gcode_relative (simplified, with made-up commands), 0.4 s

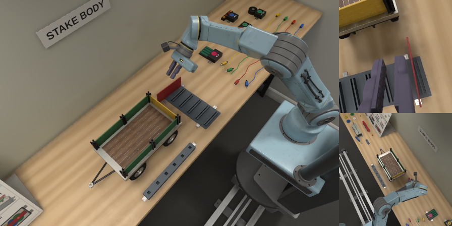R 566 301 1027, 8 71 -70, 99 -12 0, 12. Base. Camera 148 745 1740, 36 -37 -86, -74 -67 -2

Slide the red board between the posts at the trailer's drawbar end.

G91 G1 X4.7 Y-3.8 Z-15.0 A0.0 B0.0 C0.4 S12.0
